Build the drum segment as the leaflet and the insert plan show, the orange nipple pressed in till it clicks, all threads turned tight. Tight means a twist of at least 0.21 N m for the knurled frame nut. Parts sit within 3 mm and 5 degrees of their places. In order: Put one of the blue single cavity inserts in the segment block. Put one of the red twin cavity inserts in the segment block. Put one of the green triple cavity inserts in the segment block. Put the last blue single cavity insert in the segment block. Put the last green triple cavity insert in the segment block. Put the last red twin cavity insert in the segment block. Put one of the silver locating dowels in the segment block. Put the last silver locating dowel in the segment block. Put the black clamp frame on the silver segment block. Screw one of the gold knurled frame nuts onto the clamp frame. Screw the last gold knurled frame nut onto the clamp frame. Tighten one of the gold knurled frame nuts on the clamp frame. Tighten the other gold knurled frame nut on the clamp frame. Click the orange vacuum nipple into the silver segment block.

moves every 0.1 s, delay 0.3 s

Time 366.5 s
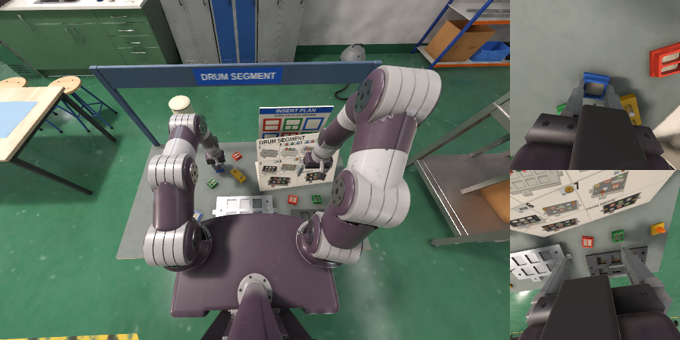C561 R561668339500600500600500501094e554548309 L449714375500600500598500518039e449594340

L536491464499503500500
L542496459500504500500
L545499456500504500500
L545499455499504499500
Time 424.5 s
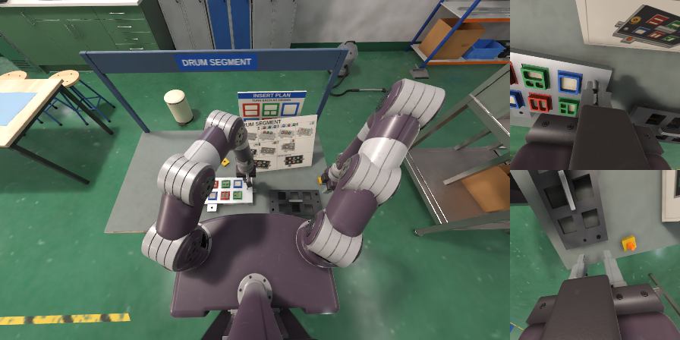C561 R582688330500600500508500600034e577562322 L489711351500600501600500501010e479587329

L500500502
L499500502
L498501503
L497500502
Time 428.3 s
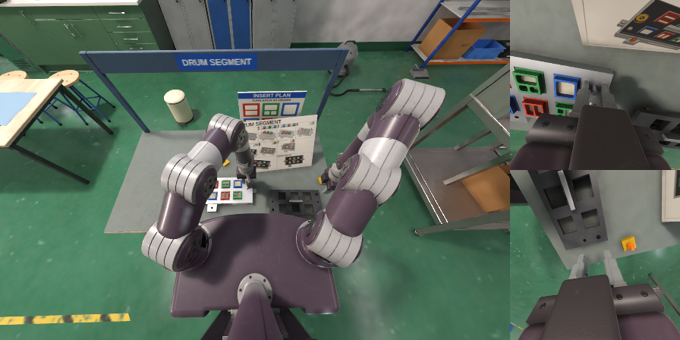C561 R582688330500600500508500600034e577562322 L489715351500600500600500501022e479591330

L495467503
L487468511500500500510
L476479523
L466490534
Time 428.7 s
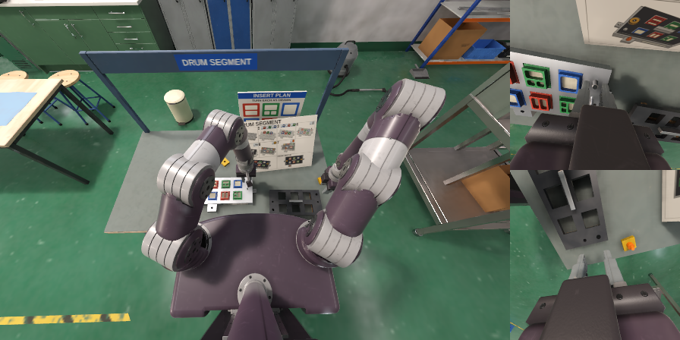C561 R582688330500600500508500600034e577562322 L489706351500600500600500501022e478584328

L459497541
L456499543
L455499544
L456499544
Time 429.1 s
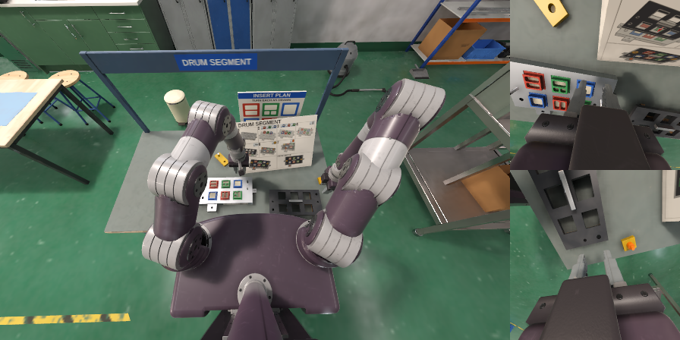C561 R582688330500600500508500600034e577562322 L477701364500600500600500501032e467582333

L455499545
L457500542
L460501539
L468506532
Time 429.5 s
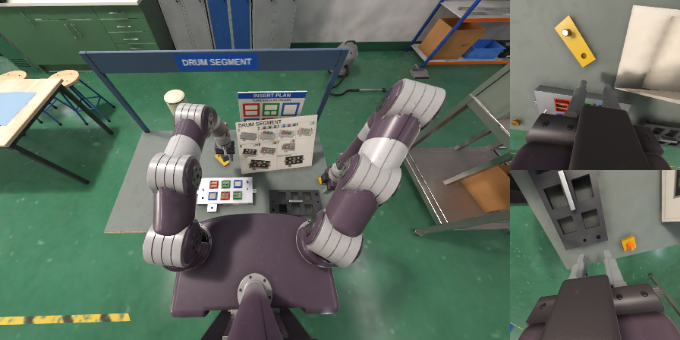C561 R582688330500600500508500600034e577562322 L457700386500600499600500501032e455590339

L479515520
L489520510
L496518503
L499512500
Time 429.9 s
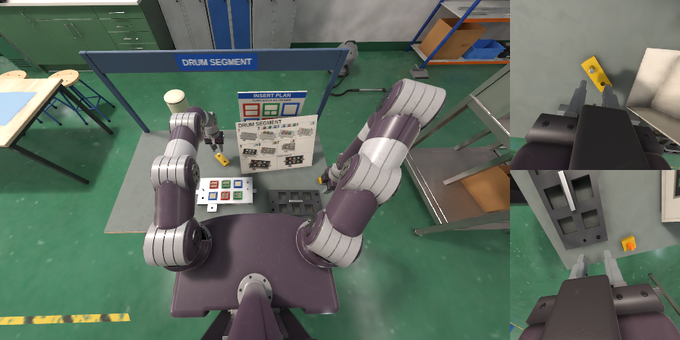C561 R582688330500600500508500600034e577562322 L446705397500600499600500501032e448603342

hold
hold
L500499499
hold
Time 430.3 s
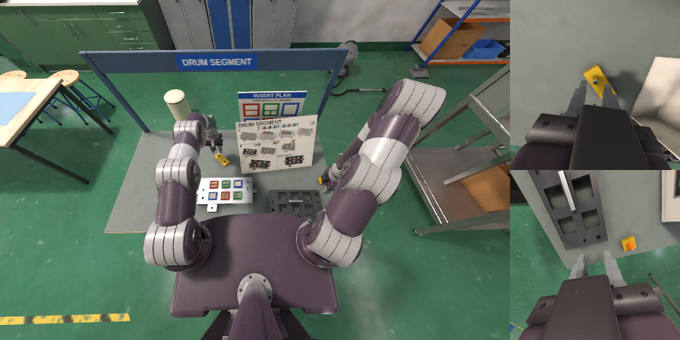C561 R582688330500600500508500600034e577562322 L446709398500600500600500501032e447609343

hold
hold
L500499498
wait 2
L500499499
hold
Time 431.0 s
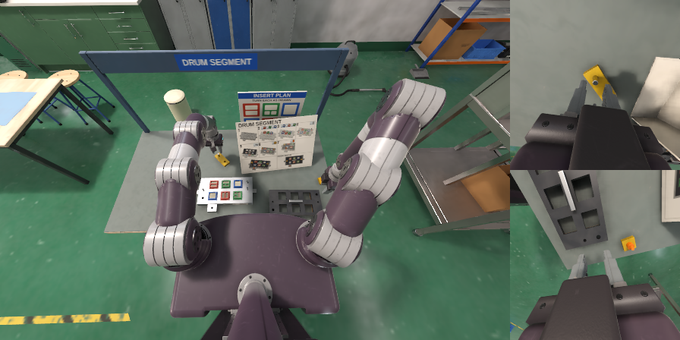C561 R582688330500600500508500600034e577562322 L446709398500600500600500501032e447608343

L500500499
L500504499
L500510499
L500514499
L500515499
L500513499
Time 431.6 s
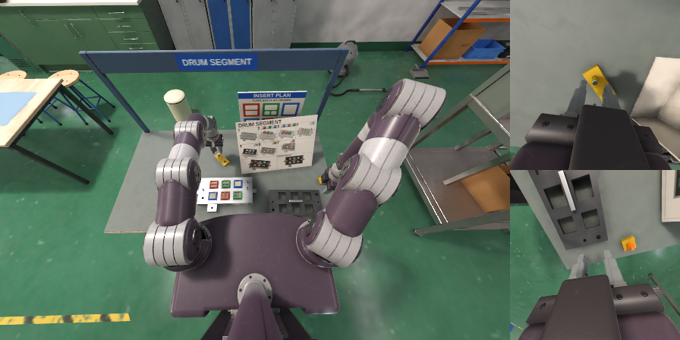C561 R582688330500600500508500600034e577562322 L446711398500600500600500501032e447611343

L499510499501501500468
L499505499
hold
hold
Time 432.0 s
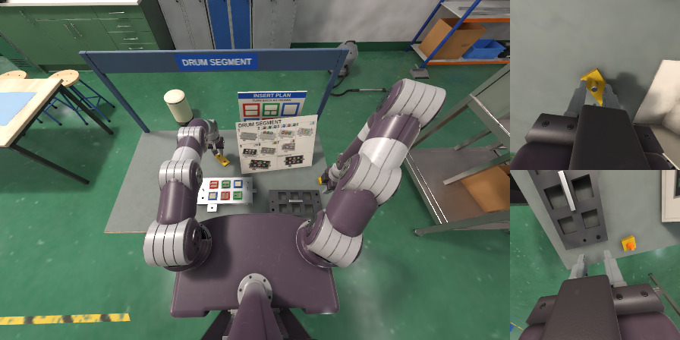C561 R582688330500600500508500600034e577562322 L446717398500600500600500501014e447616343

L500500498
L500493498
L500484498
L499468497
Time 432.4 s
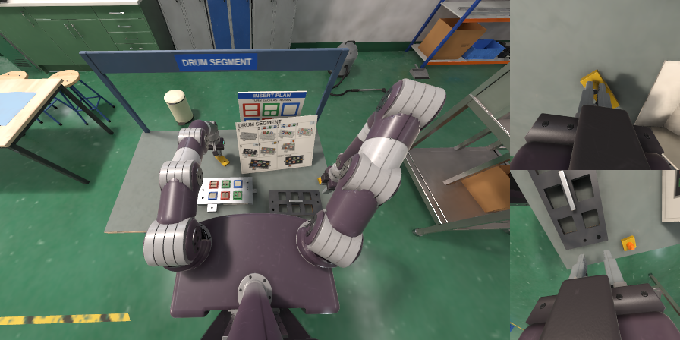C561 R582688330500600500508500600034e577562322 L446717398500600500600500500010e447616343

L498458492
L496461480
L493474465
L490487451
